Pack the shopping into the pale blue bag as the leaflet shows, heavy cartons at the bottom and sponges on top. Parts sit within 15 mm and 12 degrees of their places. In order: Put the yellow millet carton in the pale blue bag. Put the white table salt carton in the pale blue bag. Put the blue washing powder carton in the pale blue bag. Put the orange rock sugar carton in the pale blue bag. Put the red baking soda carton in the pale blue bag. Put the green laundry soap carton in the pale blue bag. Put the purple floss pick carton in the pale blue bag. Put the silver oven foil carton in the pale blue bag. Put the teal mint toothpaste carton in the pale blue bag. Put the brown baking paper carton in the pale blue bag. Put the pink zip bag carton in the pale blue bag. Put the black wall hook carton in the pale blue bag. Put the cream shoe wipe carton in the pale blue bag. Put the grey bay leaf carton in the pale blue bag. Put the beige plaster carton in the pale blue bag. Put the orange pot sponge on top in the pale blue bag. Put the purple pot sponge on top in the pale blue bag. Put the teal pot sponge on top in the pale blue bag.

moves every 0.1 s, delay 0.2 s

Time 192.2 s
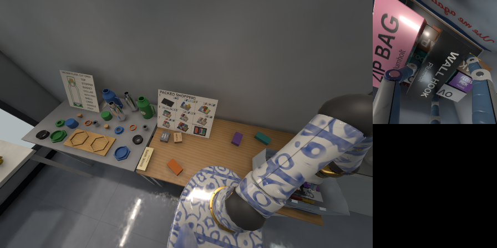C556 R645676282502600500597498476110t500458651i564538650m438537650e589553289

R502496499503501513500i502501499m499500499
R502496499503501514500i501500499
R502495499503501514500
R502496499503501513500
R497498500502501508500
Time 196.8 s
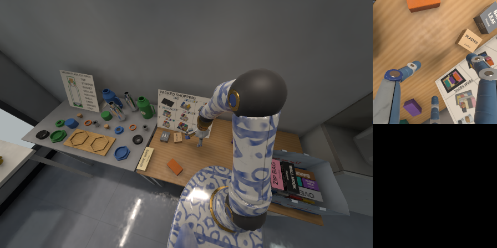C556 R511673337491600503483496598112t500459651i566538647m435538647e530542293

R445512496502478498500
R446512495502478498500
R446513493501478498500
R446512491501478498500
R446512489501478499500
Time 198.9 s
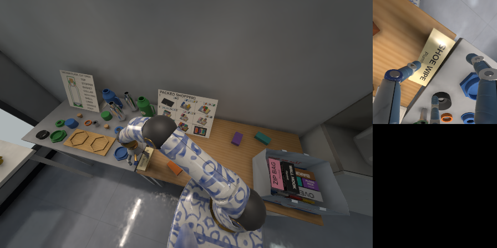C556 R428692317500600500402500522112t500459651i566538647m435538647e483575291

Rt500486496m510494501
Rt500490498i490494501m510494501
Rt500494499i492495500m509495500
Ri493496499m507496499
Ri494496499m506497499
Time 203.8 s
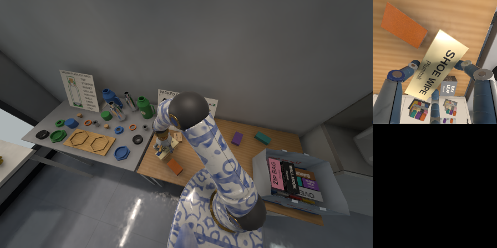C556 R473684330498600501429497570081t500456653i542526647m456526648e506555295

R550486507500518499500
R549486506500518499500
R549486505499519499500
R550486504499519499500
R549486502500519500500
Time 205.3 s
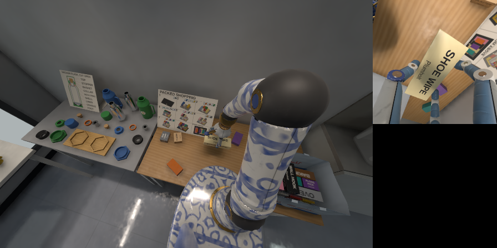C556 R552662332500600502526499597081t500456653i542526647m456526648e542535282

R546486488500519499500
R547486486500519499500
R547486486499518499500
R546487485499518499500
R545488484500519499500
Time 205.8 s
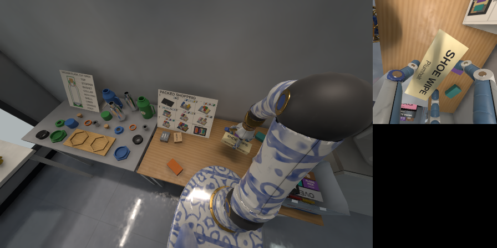C556 R577655326500600502557498582081t500456653i542526647m456526648e549533276

R545489482500519499500
R545491481499518499500e508501503
R545495480499518499500e509503508
R544499479500519499500
R545500476500519499500
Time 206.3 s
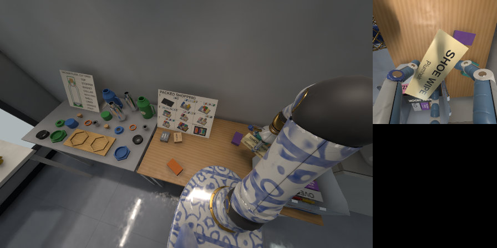C556 R601650316501600501581499558081t500456653i542526647m456526648e555534276

R545500475500518499500
R544500475499518499500
R543499474499519499500
R543499472500519499500
R543500470500519499500
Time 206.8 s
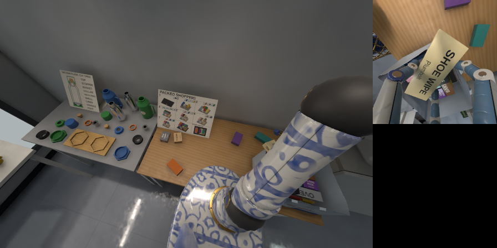C556 R626650303502600500596498527081t500456653i542526647m456526648e565537281

R543503469500518499500
R542506469500518499500
R540512469500517499500
R536518471500516499500
R527520478500512499500
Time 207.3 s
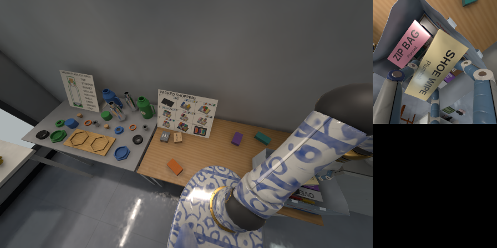C556 R650654286502600500599498490081t500456653i542526647m456526648e580545285

R517518485500508499500
R509512492500504499500
R505507495500502499500
R503504497
R502502498500501500500
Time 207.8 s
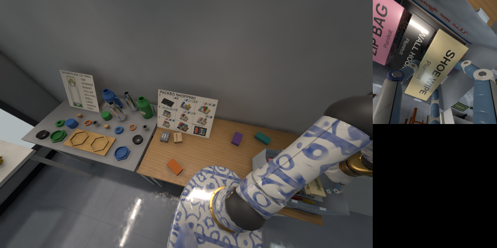C556 R658661280502600499598498479081t500456653i542526647m456526648e590552286

hold
hold
hold
R501505499500500499500
R502512498501501499500
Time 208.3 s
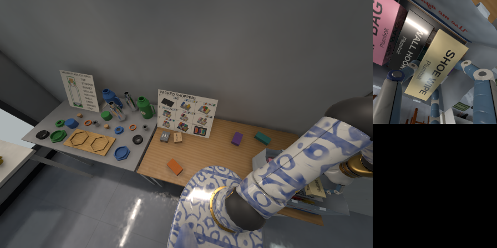C556 R658662279502600499598498478081t500456653i542526647m456526648e591552286

R504518498
R505521498
R505520499e511513505
R502516500
R500511500
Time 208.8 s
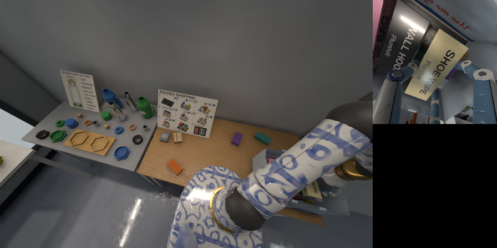C556 R661672279503600500597497477081t500456653i542526647m456526648e596557287

R499507500
R499503500
hold
hold
Rt500501500i509505500m492505500
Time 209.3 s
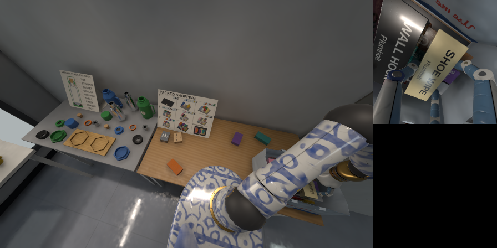C556 R660675279503600500597497477081t500456653i542526647m456526648e598559288

Rt500501500i510506499m489506499
Rt500501500i511506499
Rt500499500i511506498m489506498
Rt500499500i506504500m495503500
hold
Ri502501501m498501501
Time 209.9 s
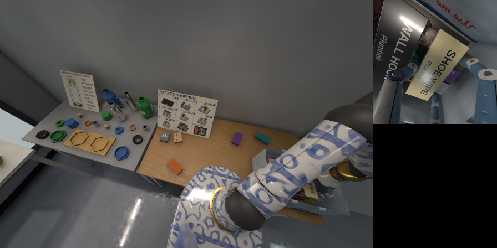C556 R660675279503600500597497477102t500456653i556534646m443534647e597559288

Ri504501500m497501500
hold
Ri503500500
Rm498500499
hold
R500500500500500501500
R501499499501500506500
R502498499502500511500
R503498499503500514500t500501500
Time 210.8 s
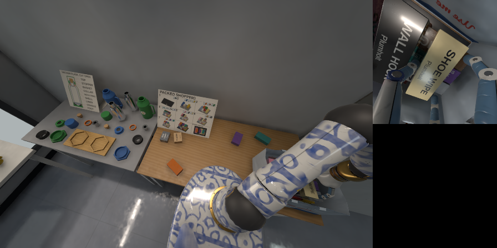C556 R661674278497600501597503477108t500455653i561536647m438535647e599560287

R503498499504500515500
R503498499504500515500
R503499499503500514500
R498499500502500508500
R493500501501500503500
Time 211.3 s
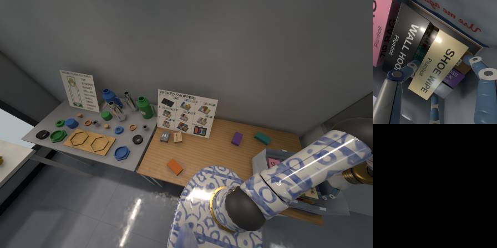C556 R661673278473596506594527478108t500456653i561536647m438535647e609570283

R489500503
R489500503
R491500502
R494499501
hold
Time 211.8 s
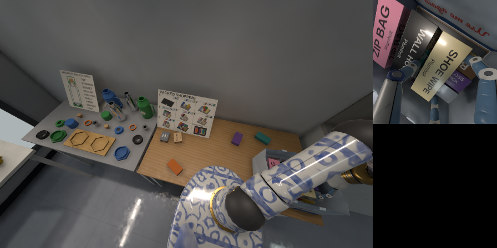C556 R656673279471595507593530478108t500456653i561536647m438535647e608568284

hold
R500500500
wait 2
R501498500
R503495500
R503490499
R500484500
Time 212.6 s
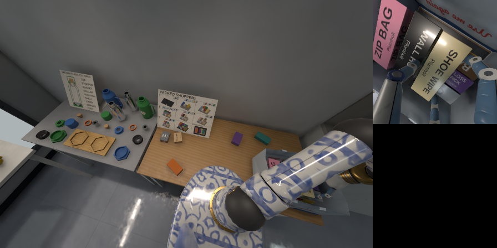C556 R656673279471595507593530478108t500456653i561536647m438535647e608567284

R495480503500499500500
R488478508501497499500
R475479516502494498500
R463481523502492498500
R457484527502490498500
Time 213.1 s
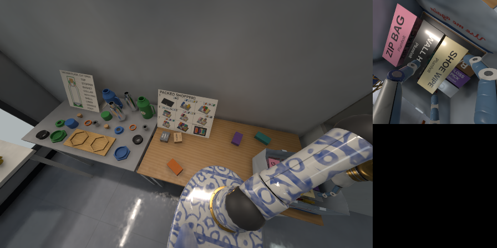C556 R651662283473596507594528483108t500456653i561536647m438535647e600558284

R455486528502489498500
R454488528502489498500
R453491528502489498500
R453494528502489498500
R453495528502489498500
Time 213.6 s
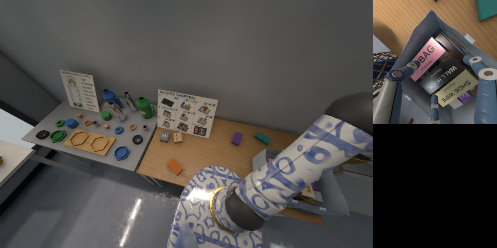C556 R630656296476597506597524501108t500456653i561536647m438535647e579543283

R453496527502488498500
R453496527502488498500
R453498526502489498500
R452501526502489498500
R452505525502489498500
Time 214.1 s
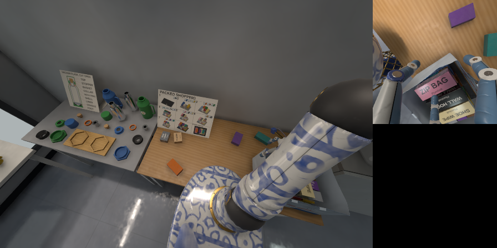C556 R601654311481598505595518524108t500456653i561536647m438535647e563536278

R452508525502489498500
R452510525502489498500
R453510524502489498500
R452511523502489498500e483502510
R452511524502489499500e482504513
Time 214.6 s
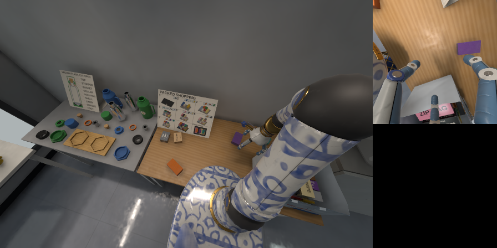C556 R575658324485599504589512544108t500456653i561536647m438535647e554535279

R451511524502489499500
R452510523502488498500
R451510522502488498500
R451511522501489498500
R451511522501489498500
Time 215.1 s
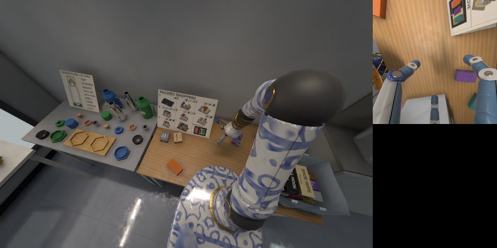C556 R549664336488599503578508562108t500456653i561536647m438535647e544537286

R451510521501489498500
R451510521502489498500
R450511521502489498500
R451511520501489499500
R451511520501488499500
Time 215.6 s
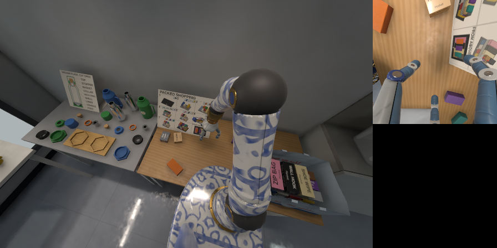C556 R525669346492600502566504575108t500456653i561536647m438535647e530544295

R450511519501489498500
R450510519501489498500
R450510519501489498500
R450511519501489498500
R449511518501489498500
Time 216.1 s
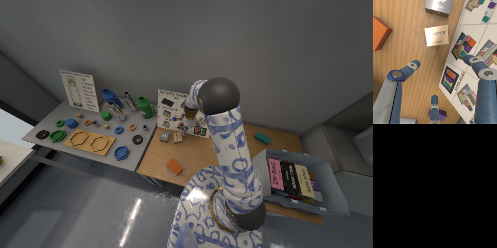C556 R498675356495600501548501587108t500456653i561536647m438535647e515555302

R449511517500488498500
R451512516500489499500
R453514516501490499500
R464518512501492499500
R477521508501495500500
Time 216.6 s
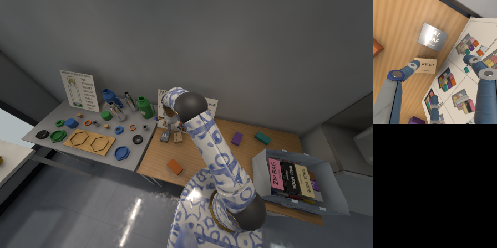C556 R471682365499600500529500596108t500456653i561536647m438535647e500573307

R488521504501497501500
R496518502
R499510501
R500503500500500500500
hold
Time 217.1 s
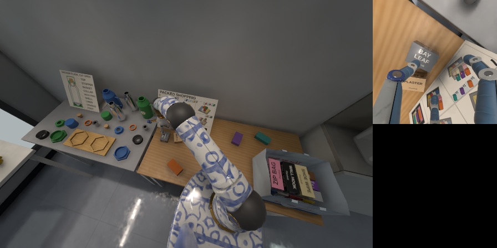C556 R462692368500600500522500597108t500456653i561536647m438535647e496583310

hold
Rt500497497i493496500m508496500
Rt500492495i482489502m518490502
Rt500473496i482489502m518490502
Rt500473496i482489501m518490501
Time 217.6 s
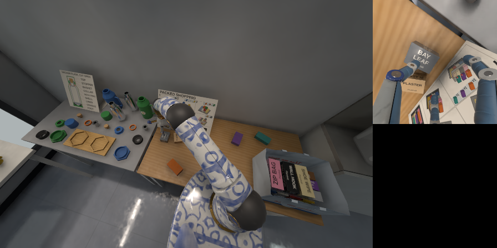C556 R462692368500600500522500597100t500454651i555532647m445532647e496583310

Ri483490499m516491500
Rt500485497i484491499m515491500
Rt500490498i486492499m514492499
Rt500491498i487493499m513493499
Rt500491498i490494499m511494499
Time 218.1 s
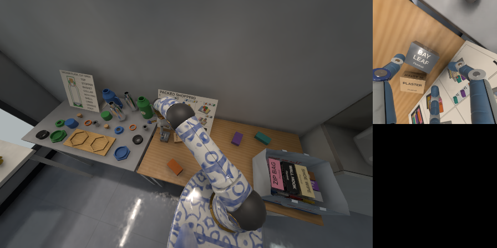C556 R462692368500600500522500597083t500422647i530517648m469518648e496583310

Rt500492498i493496499m508496499
Rt500492497
Rt500491496
R501500500t500494497
R501503499t500495498
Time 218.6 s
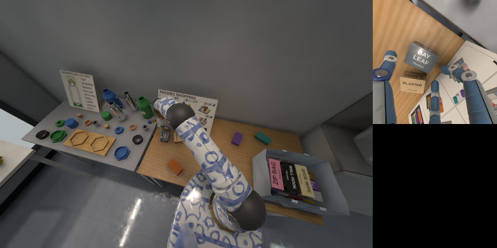C556 R462692368500600500522500597077t500407642i520512647m480512647e496583310

R501506498t500496498
R501510498501500500500
R501515499t500499500
R501522500
R501526500t500502501
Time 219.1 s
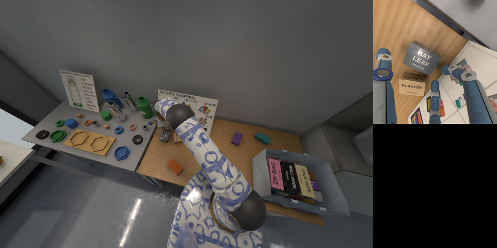C556 R462696367500600501522499597080t500402640i520511647m480512647e496585311

R500520499t500502501
R499510498t500501500
Rt500499499
Rt500498499
Rt500498499
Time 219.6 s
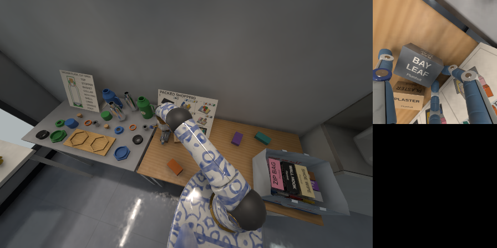C556 R462705367501600501523499597078t500405641i520511647m480512647e495591312

hold
Rt500510505i496497501m504497501
Rt500505502i495497500m505497500
Rt500517508i495497500m505497500
Rt500517507i493496498m507496498
Rt500518507i493496498m507496498
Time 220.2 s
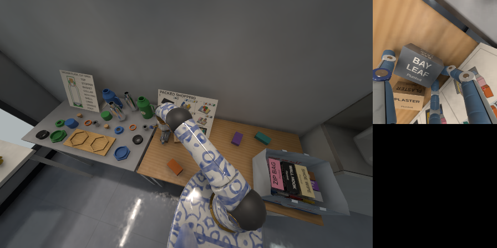C556 R462704367500600501523499597068t500411644i516509647m484509647e495590312

Rt500518506m506495498
Rt500519505
Rt500519505i495494498
Rt500520505
Rt500520504
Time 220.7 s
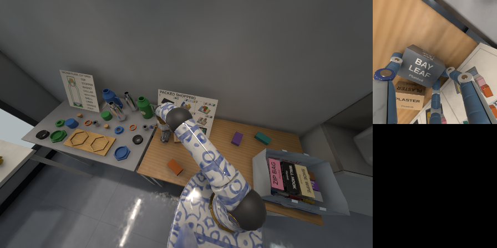C556 R462704367500600501523499597060t500423649i514512648m486512648e495590312

Rt500521504i496492497m504492498
hold
hold
R501494500
R501485500
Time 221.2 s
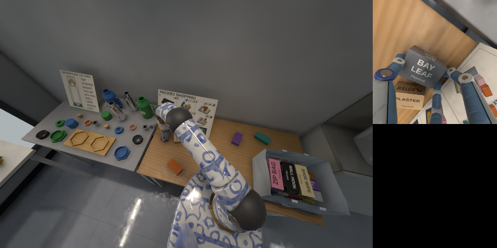C556 R462704367500600501523499597060t500427649i514515649m486515649e495590312

R504475498
R509469496
R520470493
R531475489
R541481485
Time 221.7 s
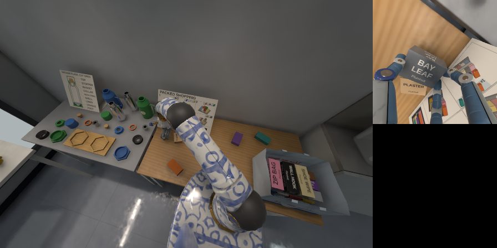C556 R467692365500600502523498597060t500428650i514515649m486515649e498578309

R547484483
R550485482
R551486481e524471490
R551486482e525474490
R551486482499501500500e527475490
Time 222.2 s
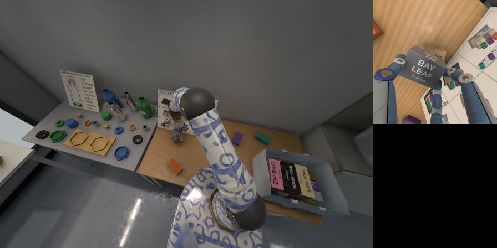C556 R491683357500600502522498597060t500428650i514515649m486515649e511560304

R550486482
R551486481
R551486481
R550486482
R550486482
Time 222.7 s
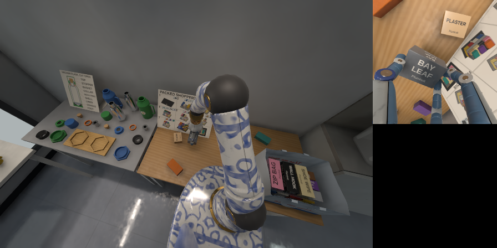C556 R521675346499600502523498597060t500428650i514515649m486515649e526547298

R550486482
R550486482
R550486483
R550486483
R551486482
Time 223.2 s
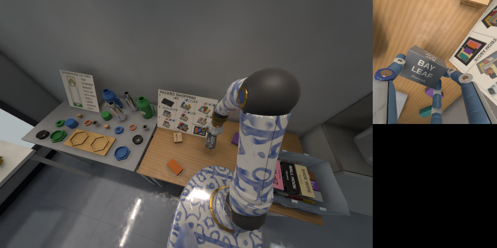C556 R545668338499600502523498597060t500428650i514515649m486515649e541539290

R550486482
R549486482
R550486482499500499500
R550486482
R550486482
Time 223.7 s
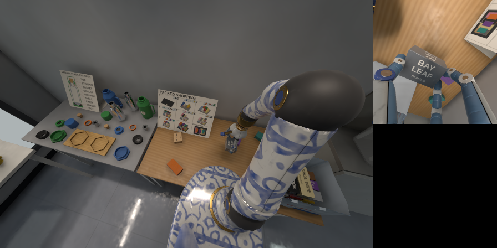C556 R572660329500600502523498597060t500428650i514515649m486515649e552535280

R550486482
R550487482
R550488482
R550490482
R551493482
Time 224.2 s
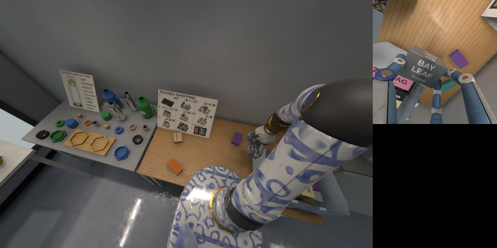C556 R599653319500600502523498597060t500428650i514515649m486515649e560534275

R551497482
R551501482499500500500
R551505481
R551508481
R551509482
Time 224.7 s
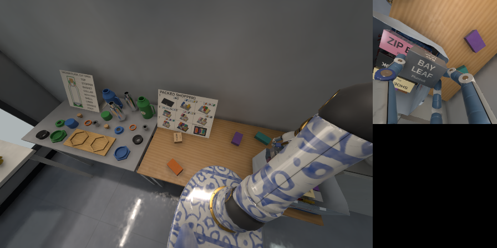C556 R629653309499600501523499597060t500428650i514515649m486515649e572538278

R551510482
R550510481
R550510481500501499500e532522504
R550510482
R547510484
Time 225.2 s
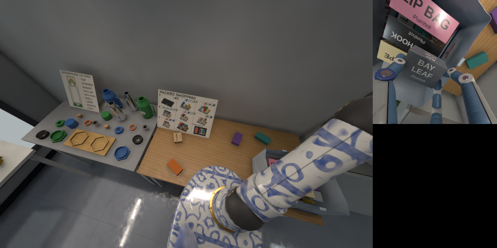C556 R654658300499600501523499597060t500428650i514515649m486515649e590549281

R538509487
R527508491
R517506495
R510503497
R506501498
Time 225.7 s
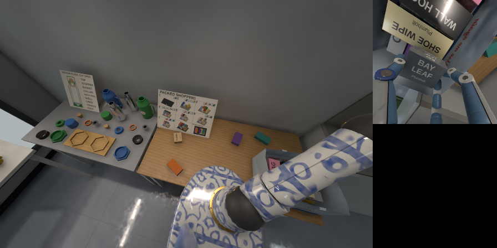C556 R672662294499600501523499597060t500428650i514515649m486515649e603559280

R503501499
hold
hold
hold
R500506501501500497500
R501512502502501494500
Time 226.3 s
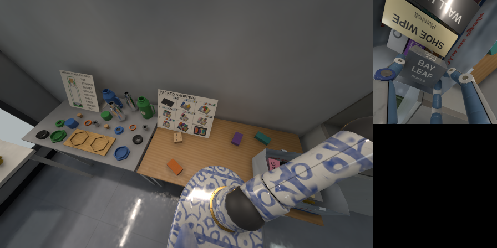C556 R674663293500600501523499597060t500428650i514515649m486515649e604560280

R500518501
R499521500
R500520500
R500516500
R500511500
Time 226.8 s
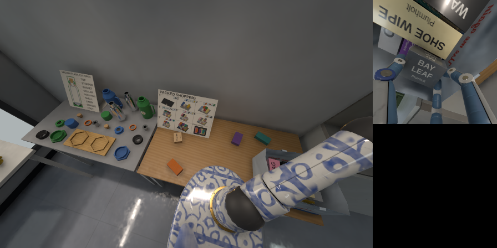C556 R674671294505600503524496597060t500428650i514515649m486515649e605563280

R499508500
hold
hold
hold
Rt500502502i505502500m495503500
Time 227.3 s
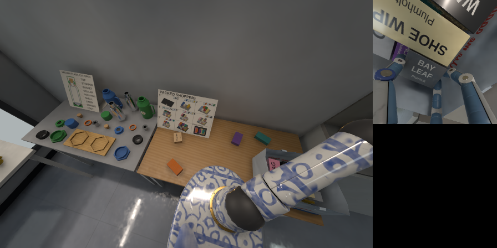C556 R674676294505600503524496597060t500428650i514515649m486515649e607564281

Rt500503502i506500499m494500499
Ri507498499m493498499
Rt500500501i508496499m492496499
Rt500496499i508495499m492495499
Rt500493498i509496499m491496499
Rt500489495i509500500m491499500
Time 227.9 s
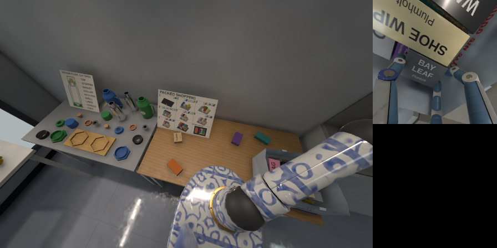C556 R674676294505600503524496597072t500423650i522516648m478516648e607564281

Rt500501500i507509502m493509502
Ri506513502m494513502
Rt500503501i505509501m494509501
Rt500498499i504501499m495502499
hold
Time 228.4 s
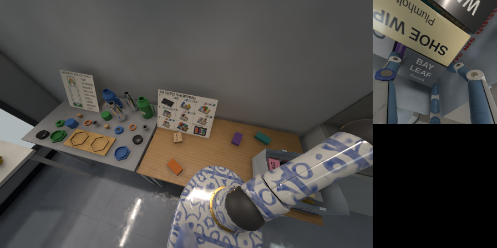C556 R674676294505600503524496597089t500420648i531523649m469523649e607564281

Rt500497499i501497499m497498499
Ri501498499m498499499
R500496500t500499499m498499498
R500489500i501499499
R500477500
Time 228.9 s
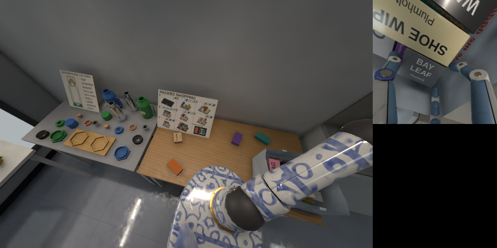C556 R674675294505600503524496597095t500416647i535521647m464522648e606564281

R499466500500499500500
R494465502500496500500
R486472505499492500500
R475480511499486500500
R462487516499480500500
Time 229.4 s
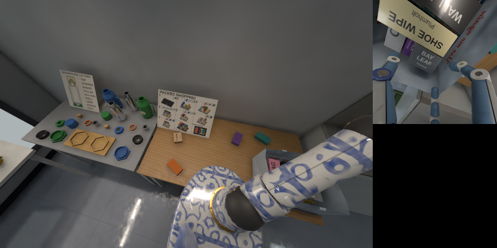C556 R671660295506600503518496598096t500416646i535521647m463522646e600555279

R453492519498475501500
R451496519498473501500
R451498519498472500500
R449498519498472500500
R449498519498473501500
